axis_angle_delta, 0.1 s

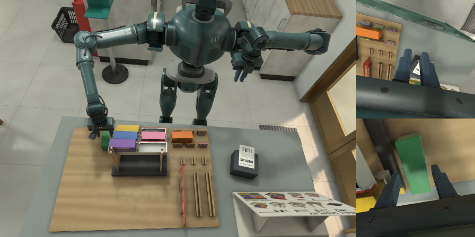R 460 -422 87, 0 0 -100, 9 -100 0, 52. L 300 168 385, -1 -1 -100, -8 100 -1, 16. Base. Camera 984 -133 1086, -54 5 -84, -3 100 9

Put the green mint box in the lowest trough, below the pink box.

right position: 0.0 0.0 -1.9; rotation: 0.08 -1.00 -0.01 0.2
